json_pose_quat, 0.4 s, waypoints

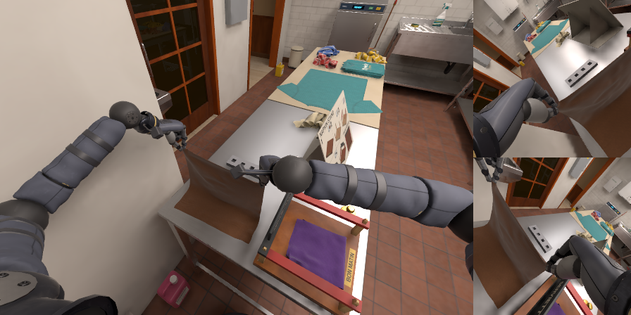R 494 31 234, 7 9 -99, 97 23 9, 0, tips 14 41 125, 17 51 126, 6 45 62, -10 43 56, -22 42 51. L 584 338 233, 7 -8 -99, -89 44 -10, 0, tips 14 -41 124, 17 -52 126, 7 -45 63, -10 -43 56, -22 -42 51. Base. Head 14 45. Camera 129 20 695, 69 17 -71, 24 -97 0
{"right": {"position": [0.494, 0.031, 0.234], "rotation": [0.001, 0.618, 0.784, 0.060], "gripper": 0.000, "thumb": [0.014, 0.041, 0.125], "index": [0.017, 0.051, 0.126], "middle": [0.006, 0.045, 0.062], "ring": [-0.010, 0.043, 0.056], "little": [-0.022, 0.042, 0.051]}, "left": {"position": [0.584, 0.338, 0.233], "rotation": [0.009, -0.529, 0.847, -0.051], "gripper": 0.000, "thumb": [0.014, -0.041, 0.124], "index": [0.017, -0.052, 0.126], "middle": [0.007, -0.045, 0.063], "ring": [-0.010, -0.043, 0.056], "little": [-0.022, -0.042, 0.051]}, "base": [0.000, 0.000, 0.000], "head": [0.244, 0.784]}

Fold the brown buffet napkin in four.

{"right": {"position": [0.537, 0.021, 0.194], "rotation": [0.020, 0.633, 0.772, 0.058], "thumb": [0.016, 0.055, 0.120], "index": [0.019, 0.038, 0.121], "middle": [0.006, 0.045, 0.063], "ring": [-0.011, 0.044, 0.055], "little": [-0.021, 0.041, 0.051]}, "left": {"position": [0.628, 0.328, 0.193], "rotation": [0.002, -0.520, 0.853, -0.048], "thumb": [0.016, -0.052, 0.120], "index": [0.019, -0.041, 0.121], "middle": [0.007, -0.044, 0.063], "ring": [-0.011, -0.042, 0.056], "little": [-0.021, -0.041, 0.051]}, "head": [0.232, 0.784]}
